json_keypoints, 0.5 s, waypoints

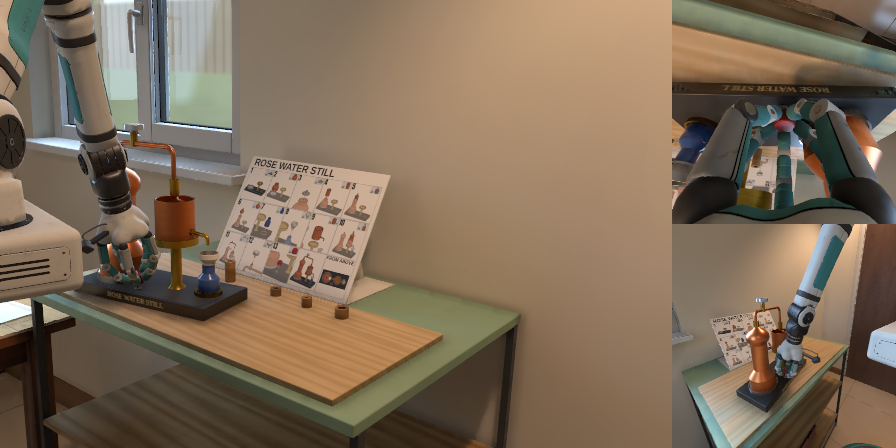R 404 319 75, 26 11 -96, 45 87 22, 22, tips 0 -18 146, 18 -6 146, 11 16 147, -11 16 146, -17 -6 146. Base. Camera -105 -936 492, 62 75 -23, 78 -63 3
{"arm": {"points": [373.4, 306.4, 190.1, 395.1, 300.9, 70.3, 413.9, 337.2, 79.4], "thumb": [0.0, -18.0, 145.9], "index": [18.0, -5.8, 145.6], "middle": [11.1, 15.9, 146.7], "ring": [-11.4, 15.7, 146.4], "little": [-17.2, -5.6, 146.3]}, "base": [0.0, 0.0, 0.000]}

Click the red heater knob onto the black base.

{"arm": {"points": [370.9, 304.9, 179.7, 398.8, 306.2, 62.2, 410.8, 329.8, 68.4], "thumb": [0.0, -7.0, 139.9], "index": [5.0, -0.7, 138.4], "middle": [1.0, 1.1, 136.7], "ring": [-1.4, 0.9, 136.5], "little": [-2.1, 1.2, 137.3]}}
